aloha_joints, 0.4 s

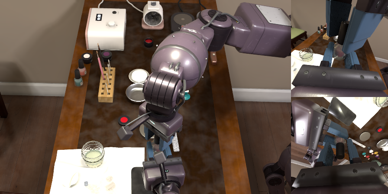R joints 153 22 -75 58 -80 102 -157, 767 170 261, 1 -1 -100, 73 -68 1, 37. L joints 127 92 -88 108 23 37 65, 768 169 215, 19 -98 0, -98 -19 -2, 30. Torso joints 21. Camera 806 760 1047, 0 -68 -73, -100 -2 2
[2.213, 1.612, -1.530, 1.882, 0.404, 0.651, 1.140, 0.31, 2.674, 0.390, -1.314, 1.012, -1.398, 1.774, -2.744, 0.39, 0.021]

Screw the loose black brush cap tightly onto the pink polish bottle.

[2.213, 1.611, -1.530, 1.882, 0.404, 0.650, 1.140, 0.00, 2.674, 0.393, -1.319, 1.020, -1.402, 1.779, -2.742, 0.00, 0.021]
